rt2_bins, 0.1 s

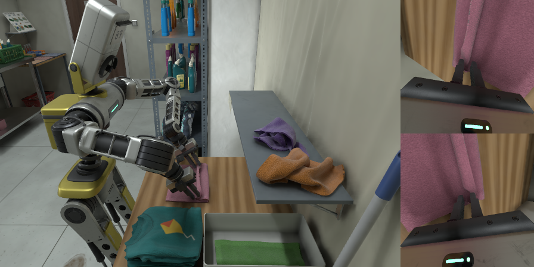R 412 -78 855, 53 11 -84, 84 0 53, 15. L 410 146 855, 53 -7 -85, -85 0 -53, 16. Base. Camera 462 -931 1559, -3 89 -45, 100 3 -1

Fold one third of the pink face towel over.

0 126 128 129 128 128 128 219 125 128 128 128 128 128 218 128 128 128
